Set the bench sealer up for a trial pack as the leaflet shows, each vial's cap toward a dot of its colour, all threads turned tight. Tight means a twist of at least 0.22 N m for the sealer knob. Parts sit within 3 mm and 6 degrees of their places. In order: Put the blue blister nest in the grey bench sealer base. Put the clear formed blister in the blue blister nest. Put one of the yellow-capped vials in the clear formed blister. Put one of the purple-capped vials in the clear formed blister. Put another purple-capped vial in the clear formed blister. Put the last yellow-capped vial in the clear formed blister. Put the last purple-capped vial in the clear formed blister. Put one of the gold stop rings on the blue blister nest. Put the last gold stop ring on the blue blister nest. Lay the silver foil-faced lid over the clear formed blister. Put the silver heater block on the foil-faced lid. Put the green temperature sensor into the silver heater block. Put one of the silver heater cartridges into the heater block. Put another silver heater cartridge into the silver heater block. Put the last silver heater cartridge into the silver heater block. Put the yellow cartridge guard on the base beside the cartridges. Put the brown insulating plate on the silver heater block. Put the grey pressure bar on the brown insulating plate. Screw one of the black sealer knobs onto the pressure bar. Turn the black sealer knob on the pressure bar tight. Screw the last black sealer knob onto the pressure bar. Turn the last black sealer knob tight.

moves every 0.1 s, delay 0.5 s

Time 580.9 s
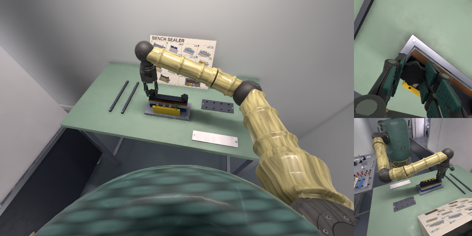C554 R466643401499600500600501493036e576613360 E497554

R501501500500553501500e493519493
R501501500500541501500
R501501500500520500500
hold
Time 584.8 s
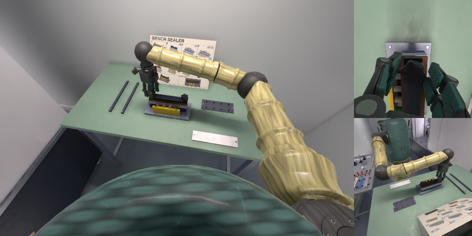C554 R466643400500600498530501595052e579599363 E497554

R500500500500449500500e501493501
R499500500500449500500e501493501
R499499500500450500500e501492501
R500499499500450500500e501492501
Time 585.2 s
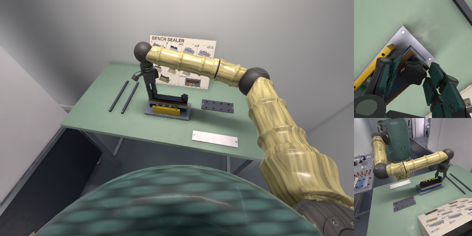C554 R466643400501600499455502589052e579595363 E497554

R500499499500451500500e503495500
R500500500500455500500
R500500500500462500500e503495500
R500500500500473500500
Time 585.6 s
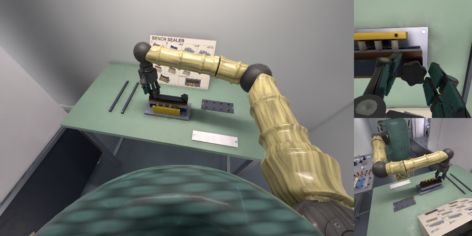C554 R466643400502600500406502534052e579592364 E497554

R499500500500484500480
R499499500500493500500
hold
R500500500
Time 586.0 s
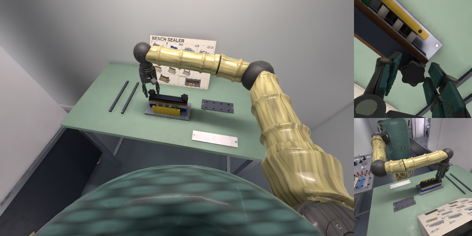C554 R466644400502600501406502465052e580589364 E497554

R500500500500507500500e502504499
R500500500500525500500e500507499
R500500500500542500500e500507499
R500500500500550500500e499508499
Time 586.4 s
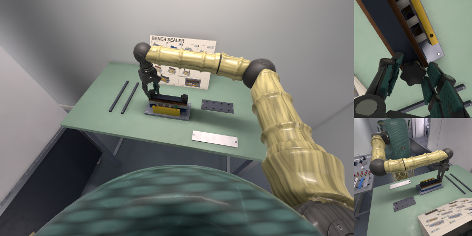C554 R466643400501600501416502446036e580588364 E497554

R500500500500553500500e499507499
R501500500500553500500e500507499
R501500500500553500500e500507499
R501500500500552500500e499508499
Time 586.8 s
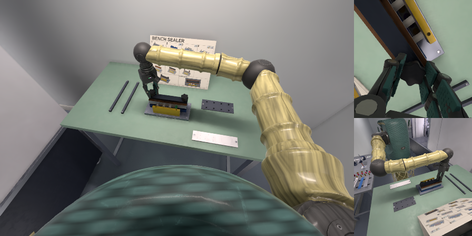C554 R466643400502600501405502468036e580590364 E497554

R501500500500552500500e501509498
R501500500500553500500e501509498
R501500499500553500500e501510498
R501500499500553500500e500511498
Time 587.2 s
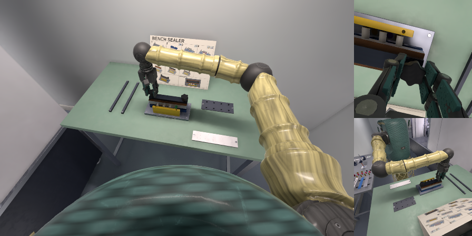C554 R466643400502600500411502545036e579593364 E497554

R501500499500553500500e500510498
R501500499500552500500e500509498
R501500499500553500500e500510498
R501500499500553500500e499511498
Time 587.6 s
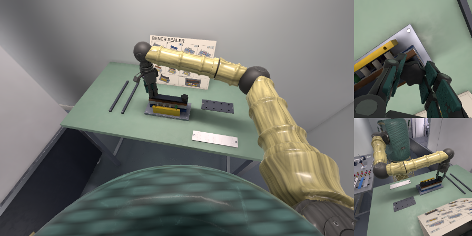C554 R466644400501600499469502595036e579597363 E497554

R501500499500553500500e500512497
R501500499500552500500e500511497
R501500499500552500500e499512497
R500500499500553500500e499512497
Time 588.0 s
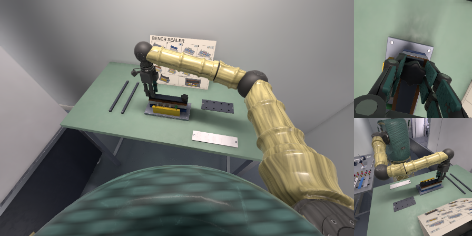C554 R466644400500600498546502589036e579601362 E497554

R500500499500553500500e498512497
R500500499500553500500e497513497
R500500499500553500500e497514496
R500500499500552500500e496515496
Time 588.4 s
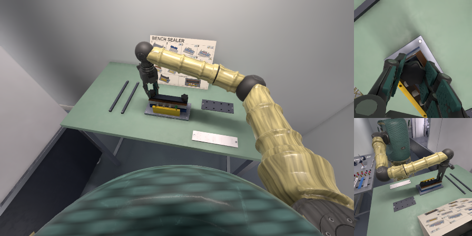C554 R466644400499600499596501529036e578606361 E497554

R500500499500552501500e495515496
R500500500500553501500e495514496
R500500500500552501500e494515495
R500500500500537501500
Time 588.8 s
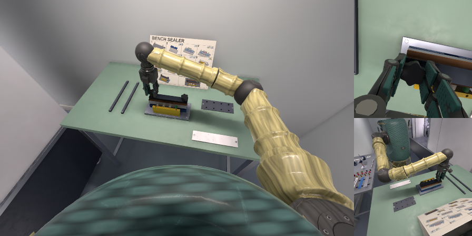C554 R466643400499600500588501452036e577612360 E497554

R500500500500516500500
hold
hold
R500500500500500500516
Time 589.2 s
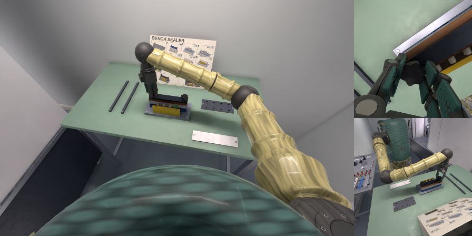C554 R466644400499600501528502404036e574618358 E497554

hold
hold
hold
R500500500500493500500
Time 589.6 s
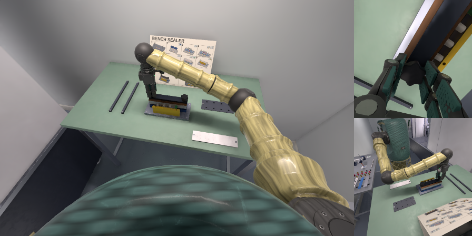C554 R466644400499600501504501400036e574619358 E497554

R500500500500473500500e503494502
R500499500500455500500e505490503
R499499499500448500500e506486504
R500499499500448500500e507485504
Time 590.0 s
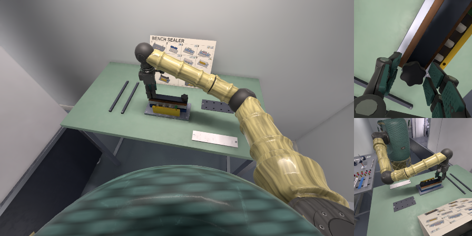C554 R466644400499600501504501400052e574619358 E497554

R500500500500448500500e505486504
R500500500500449500500e503486504
R499500499500449500500e503487503
R499499500500449500500e503488503
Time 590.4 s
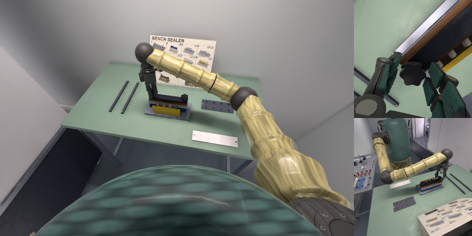C554 R466644400499600501549501413052e576615359 E497554

R500500500500449500500e502489503
R500500500500450500500e502488503
R500499500500450500500e501487503
R500499500500449500500e501490502
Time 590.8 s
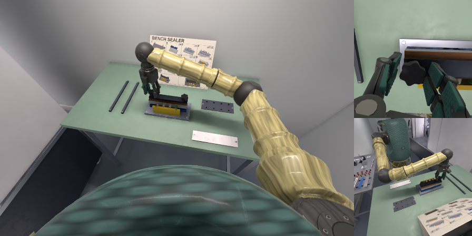C554 R466644400499600500596501472052e578609360 E497554

R500499500500449500500e501490502
R500500500500450500500e501490502
R500500499500450500500e501491502
R500500500500449500500e500491502
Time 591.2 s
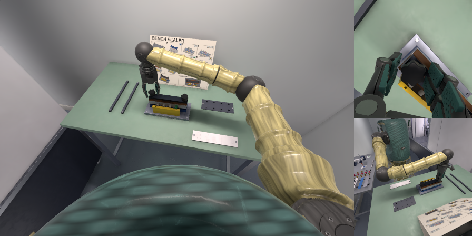C554 R466644400499600499589501547052e578603362 E497554

R500499500500449500500e500490502
R500500499500449500500e500490502
R500500499500449500500e502492501
R500499500500450500500e501493501
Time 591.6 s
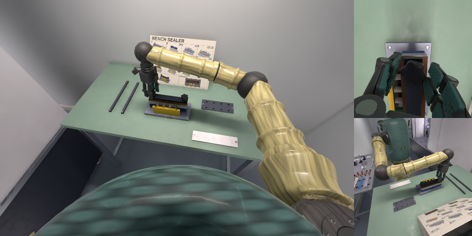C554 R466644400500600498532501595052e579599363 E497554

R500499500500450500500e501493501
R500500500500450500500e502492501
R500500500500449500500e502491501
R500500500500449500500e501492501
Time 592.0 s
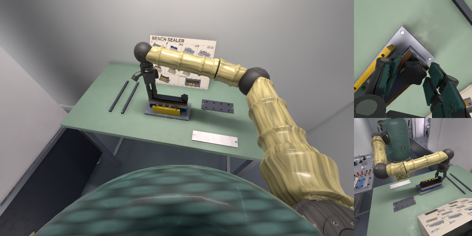C554 R466644400501600499457502590052e579595363 E497554

R499499500500450500500e503494500
R499500500500455500500
R500500500500461500500e503495500
R500499500500472500500
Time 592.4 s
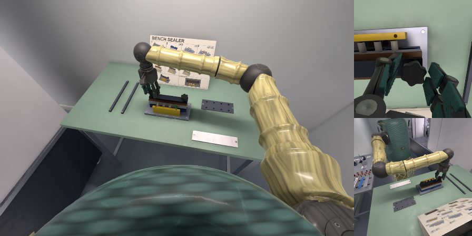C554 R466644400502600500407502536052e579592364 E497554

R500500500500483500480
hold
hold
R500500500500500500500
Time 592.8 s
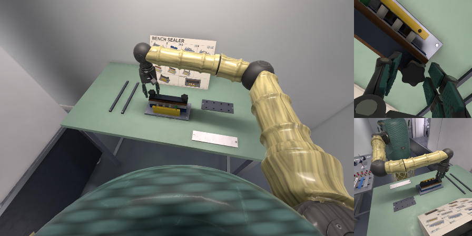C554 R466644400502600501406502466052e580589364 E497554

R500500500500505500500e501505499
R500500500500523500500e501506499
R500500500500541500500e500507499
R500500500500550500500e500507499
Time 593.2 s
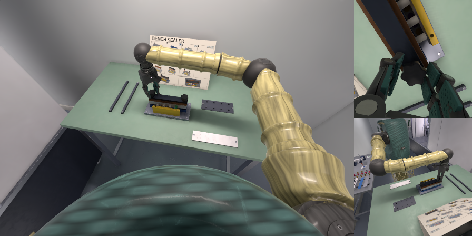C554 R466644400501600501416502446036e580588364 E497554

R500500500500552500500e499507499
R500500500500552500500e499507499
R501500500500553500500e499508499
R501500500500553500500e500508499
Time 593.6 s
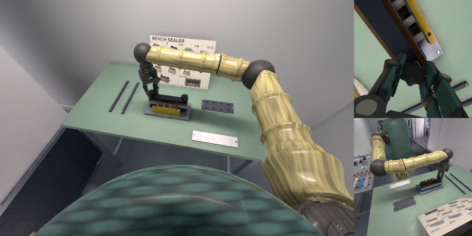C554 R466644400501600501406502467036e580590364 E497554

R501500500500553500500e499508499
R501500499500553500500e501509498
R501500499500553500500e501509498
R501500499500552500500e501509498
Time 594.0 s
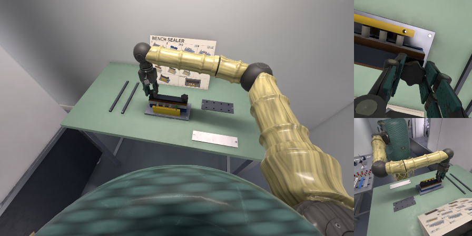C554 R466644400502600500410502543036e579593364 E497554

R501500499500552500500e500510498
R501500499500552500500e500510498
R501500499500553500500e500510498
R501500499500553500500e499511498
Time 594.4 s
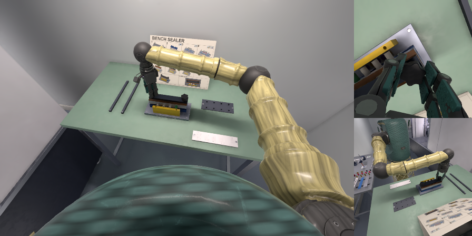C554 R466644400501600499468502595036e579597363 E497554

R501500499500553500500e500512497
R501500499500552500500e500512497
R500500499500552500500e499512497
R500500499500553500500e499512497
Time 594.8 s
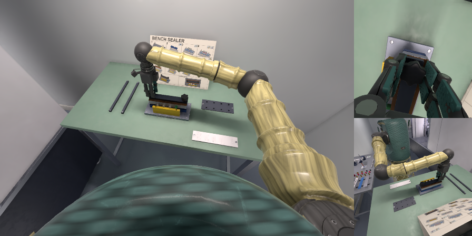C554 R466644400500600498544501590036e579601362 E497554

R500500499500553500500e499512497
R500500499500553500500e497512497
R500500499500553501500e497514496
R500500499500552501500e497514496
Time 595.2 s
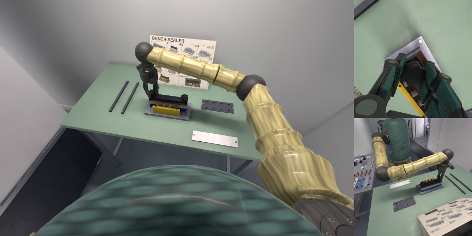C554 R466644400499600499595501531036e578606361 E497554

R500500500500552501500e496515496
R500500500500552501500e495515496
R500500500500553501500e494516495
R500500500500539500500
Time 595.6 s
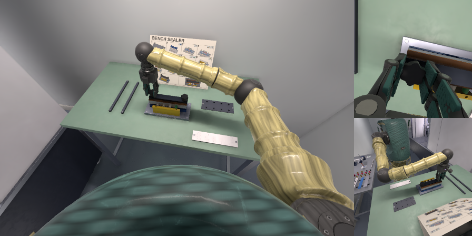C554 R466644400499600500589501454036e577611360 E497554

R500499500500518500500
hold
hold
R500499500500500500516
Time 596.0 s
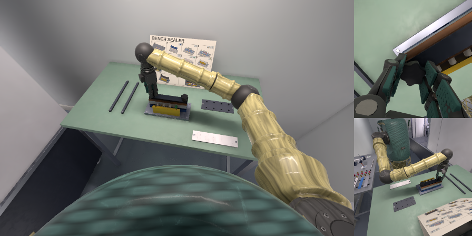C554 R466644400499600501530501405036e575617358 E497554

hold
hold
hold
R500500500500494500500e500501500
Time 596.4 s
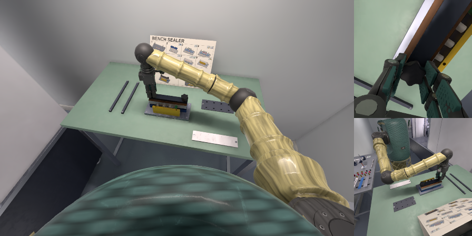C554 R466644400499600501504501400036e574619358 E497554

R500500500500475500500e503496501
R500500499500457500500e506489503
R499500499500449500500e507485504
R500500499500447500500e506486504
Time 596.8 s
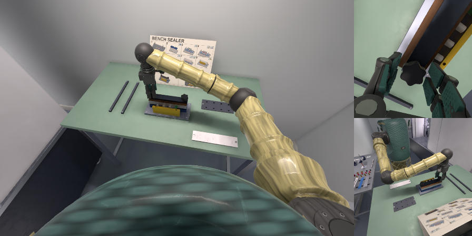C554 R466644400499600501504501400052e574618358 E497554

R500500500500447500500e505486504
R500499500500449500500e504486504
R499500500500450500500e503487503
R500499500500449500500e503487503
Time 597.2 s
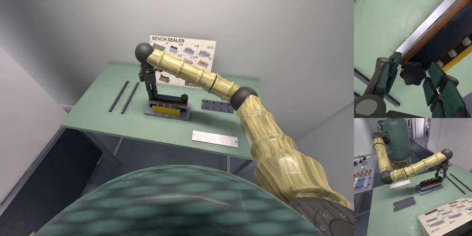C554 R466644400499600501547501412052e576615359 E497554

R500500499499449500500e502488503
R500500500500450500500e502488503
R500499500500450500500e501491502
R500499500500449500500e501490502
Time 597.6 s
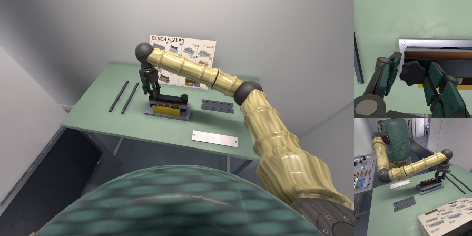C554 R466644400499600500595501470052e578608361 E497554

R500500500500449500500e502490502
R500500500500449500500e502490502
R500500499500450500500e501490502
R500499500500450500500e500490502
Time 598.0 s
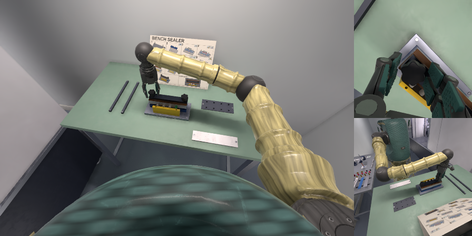C554 R466644400499600499590501545052e579604362 E497554

R500499500500449500500e500490502
R499500500500449500500e499491502
R500499500500449500500e502492501
R500500499500449500500e502492501
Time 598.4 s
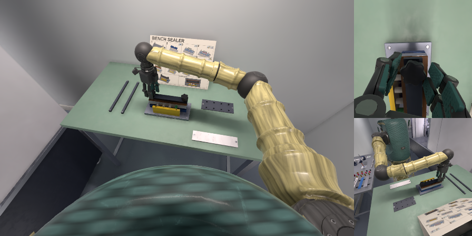C554 R466644400500600498533502594052e579599363 E497554

R500500500500450500500e502492501
R500500500500450500500e501492501
R500500500500449500500e501492501
R499499500500449500500e501492501
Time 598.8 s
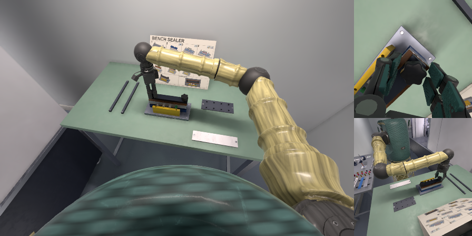C554 R466644400501600499459502591052e579595363 E497554

R499499500500450500500e501493501
R500500500500454500500e503495500
R500500500500460500500
R500499500500471500500e502497500
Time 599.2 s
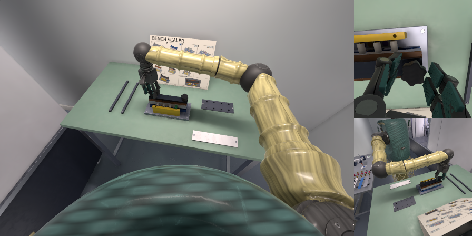C554 R466644400502600500407502537052e579592364 E497554

R500499499500482501480
R500501499500492500500
R500500500500498500500
hold
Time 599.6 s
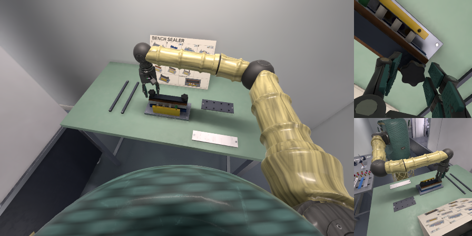C554 R466644400502600501406502467052e580588364 E497554

R500500500500504500500
R500500500500521500500e498503500
R500500500500540500500e499507499
R500500500500550500500e499508499
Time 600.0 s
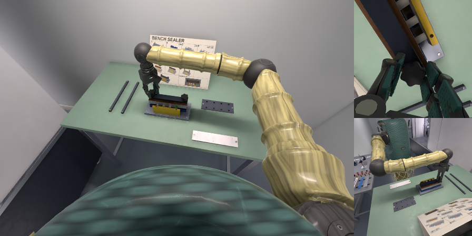C554 R466644400501600501416502446036e580588364 E497554

R500500500500552500500e497506500
R500500500500552500500e499508499
R501500500500552500500e499508499
R501500500500553500500e499507499
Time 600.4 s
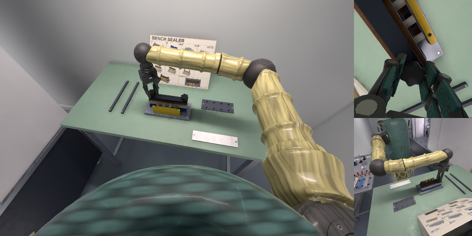C554 R466644400501600501406501465036e580590364 E497554

R501500500500553500500e499508499
R501500500500553500500e501509498
R501500500500553500500e501509498
R501500500500553500500e501509498
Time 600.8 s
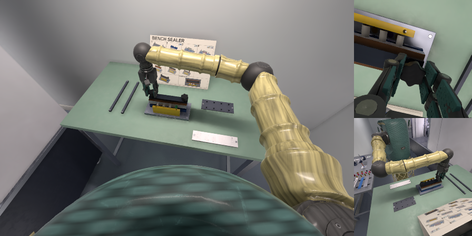C554 R466644400502600500409501541036e579593364 E497554

R501500499500553500500e501510498
R501500499500553500500e500510498
R501500499500552500500e502511497
R501500499500552500500e501511497
